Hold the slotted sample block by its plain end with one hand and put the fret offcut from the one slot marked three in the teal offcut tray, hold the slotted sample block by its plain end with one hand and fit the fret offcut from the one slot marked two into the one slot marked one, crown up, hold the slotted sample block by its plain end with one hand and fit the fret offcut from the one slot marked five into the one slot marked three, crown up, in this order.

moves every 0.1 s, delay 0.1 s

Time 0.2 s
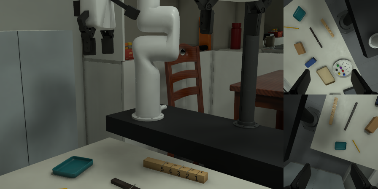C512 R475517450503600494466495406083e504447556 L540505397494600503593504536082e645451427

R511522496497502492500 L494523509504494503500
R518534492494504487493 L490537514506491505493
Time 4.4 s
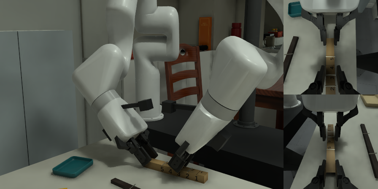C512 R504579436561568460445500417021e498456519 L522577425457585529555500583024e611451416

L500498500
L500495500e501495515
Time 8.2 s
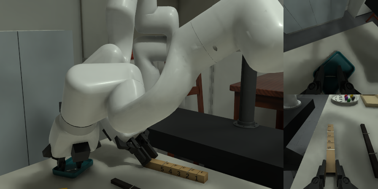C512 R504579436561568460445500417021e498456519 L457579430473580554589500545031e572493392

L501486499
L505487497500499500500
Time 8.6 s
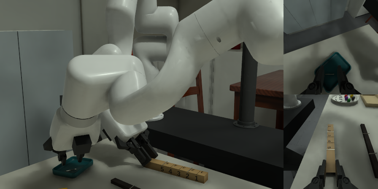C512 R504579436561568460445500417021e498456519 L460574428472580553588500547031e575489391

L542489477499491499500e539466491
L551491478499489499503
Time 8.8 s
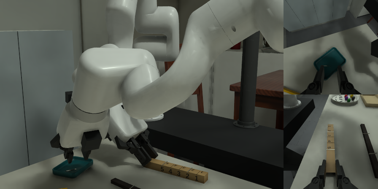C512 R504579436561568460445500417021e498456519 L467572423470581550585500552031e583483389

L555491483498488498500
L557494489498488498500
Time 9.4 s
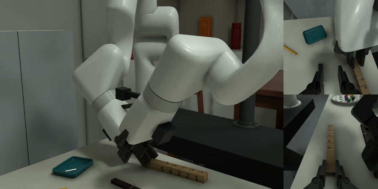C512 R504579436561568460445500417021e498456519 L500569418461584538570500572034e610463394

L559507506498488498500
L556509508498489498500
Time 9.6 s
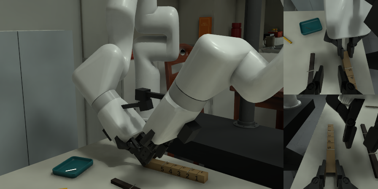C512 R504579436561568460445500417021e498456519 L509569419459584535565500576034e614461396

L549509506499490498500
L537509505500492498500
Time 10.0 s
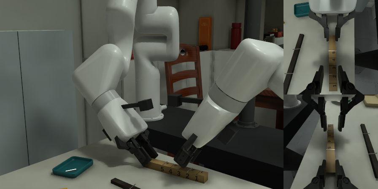C512 R504579436561568460445500417021e498456519 L527573421457586528555500584034e626456403

L500512500
L500512501500500500500
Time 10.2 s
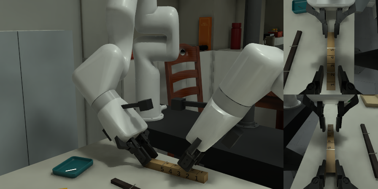C512 R504579436561568460445500417021e498456519 L528576421457586528554500584034e625456403

L499508500
hold
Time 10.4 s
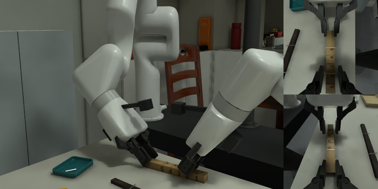C512 R504579436561568460445500417021e498456519 L528578421457586528555500584034e622457401

hold
hold
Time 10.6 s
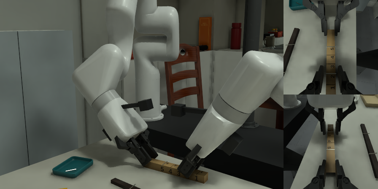C512 R504579436561568460445500417021e498456519 L527578421457586528554500584034e622457401

L500500500
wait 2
L500500500500500500466
hold
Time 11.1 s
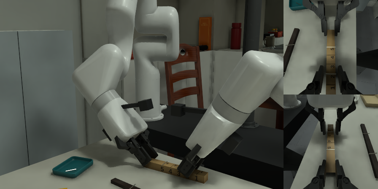C512 R504579436561568460445500417021e498456519 L527578421457586528554500584034e622457401

hold
hold
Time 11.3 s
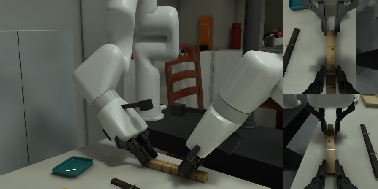C512 R504579436561568460445500417021e498456519 L527578421457586528554500584025e622457401

hold
hold
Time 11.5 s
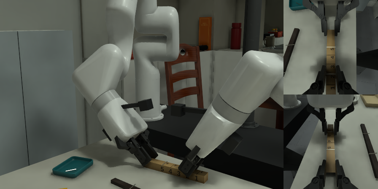C512 R504579436561568460445500417021e498456519 L527578421457586528554500584024e622457401

L500499500
L500498500
L501496500
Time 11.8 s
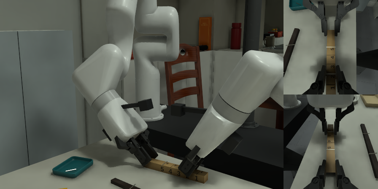C512 R504579436561568460445500417021e498456519 L527578421457586528554500584024e622457401

L502496499
L505497496
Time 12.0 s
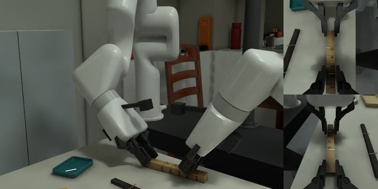C512 R504579436561568460445500417021e498456519 L528577421457586528554500584024e623457402

L510500494
L513502493
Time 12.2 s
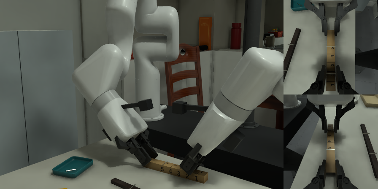C512 R504579436561568460445500417021e498456519 L529577420457586527554500584024e626457402

L511503494
L506501496
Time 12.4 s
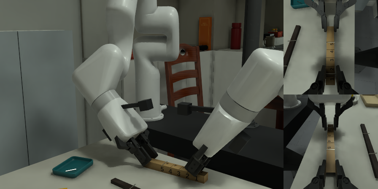C512 R504579436561568460445500417021e498456519 L532577419457586528554500584024e628457402

hold
L501500500
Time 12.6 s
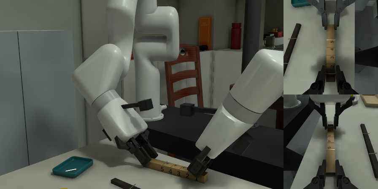C512 R504579436561568460445500417021e498456519 L532577418457586528554500584024e629457402

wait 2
L499501500
L499502500
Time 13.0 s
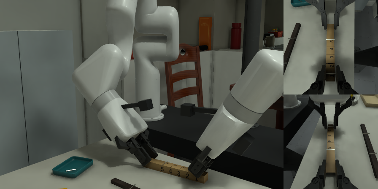C512 R504579436561568460445500417021e498456519 L532578418457586528554500584024e628457402

L499502500
L499501500
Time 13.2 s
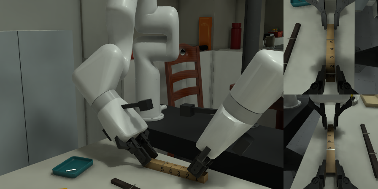C512 R504579436561568460445500417021e498456519 L532578418457586528554500584024e628457401

L499501501
hold
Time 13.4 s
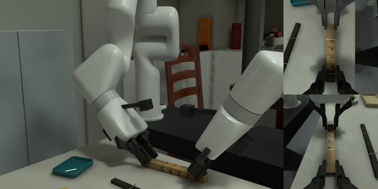C512 R504579436561568460445500417021e498456519 L532578418457586528554500584024e627457401

hold
L500500500
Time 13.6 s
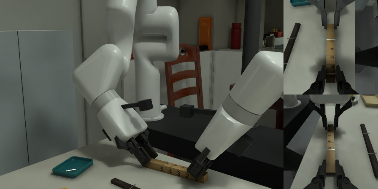C512 R504579437561568460445500417021e498456519 L532578418457586528554500584024e627457401

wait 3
L500501500500500500512
hold
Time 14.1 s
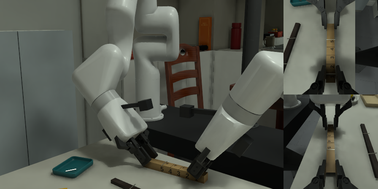C512 R504579437561568460445500417021e498456519 L532578418457586528554500584024e627457401

hold
hold
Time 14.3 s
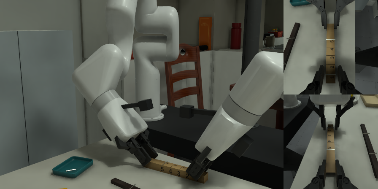C512 R504579436561568460445500417021e498456519 L532579418457586528554500584036e627457401

L499499501
L497497502501500501500
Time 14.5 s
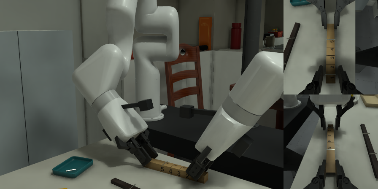C512 R504579436561568460445500417021e498456519 L532579418457586528554500584036e627457401

L489494507502500502500
L480491512503500505500
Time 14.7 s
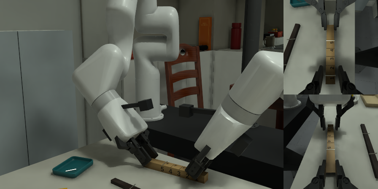C512 R504579436561568460445500417021e498456519 L530578419456585529554500584036e627458400

L470492519504500507500
L466498522505500508500
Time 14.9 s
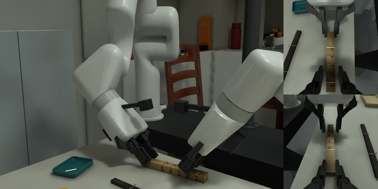C512 R504579436561568460445500417021e498456519 L525576423452582531554500584036e624460397

L466504522505500508500
L474508518504500507500
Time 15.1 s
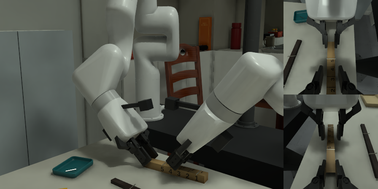C512 R504579436561568460445500417021e498456519 L518576427448579534555500584036e618464392

L484508511
L492505506501499502500
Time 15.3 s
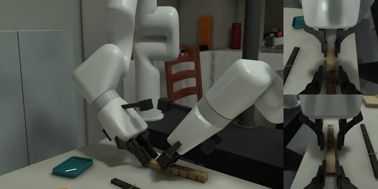C512 R504579436561568460445500417021e498456519 L515578429446576536555500584036e615466390

hold
hold
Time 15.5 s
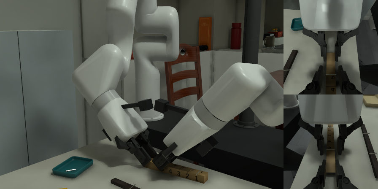C512 R504579436561568460445500417021e498456519 L514578430445576536554500584036e612468388

hold
L500500500500500500464
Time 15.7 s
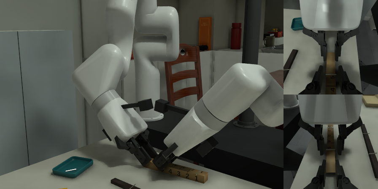C512 R504579436561568460445500417021e498456519 L514578430445576535554500584036e612468388

hold
hold
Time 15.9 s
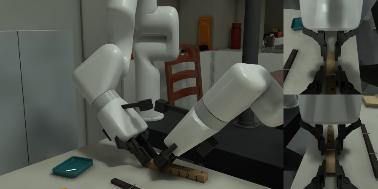C512 R504579436561568460445500417021e498456519 L514578430445576535554500584025e612468388

hold
hold
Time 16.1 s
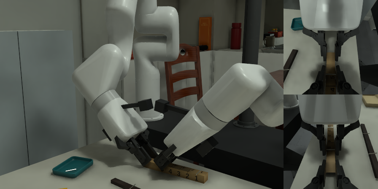C512 R504579436561568460445500417021e498456519 L514578430445576535554500584024e612468388

L500498500
L500497499
L502496498
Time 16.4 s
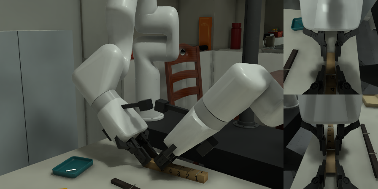C512 R504579436561568460445500417021e498456519 L514578430445576535554500584024e613468388

L506497496
L515498491
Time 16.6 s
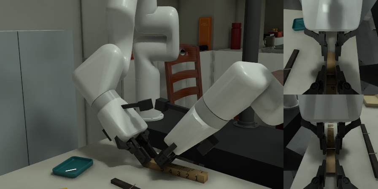C512 R504579436561568460445500417021e498456519 L515577429445576535554500584024e614467388

L523501485
L523502486
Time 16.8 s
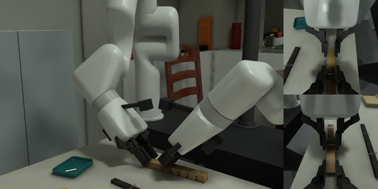C512 R504579436561568460445500417021e498456519 L519577427445576535554500584024e619467388

L516502491
L508501496
